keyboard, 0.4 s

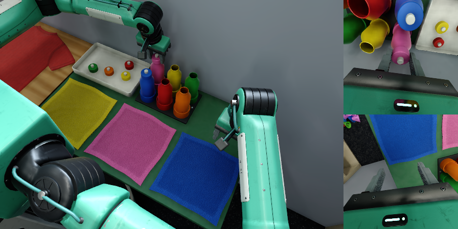R 190 630 285, -1 100 1, -83 -2 55, 77. L -33 672 655, 9 98 18, -88 0 47, 40. Base. Camera 841, 3 86 51, 100 -4 0

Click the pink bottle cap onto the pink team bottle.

L> f8 w1 x40
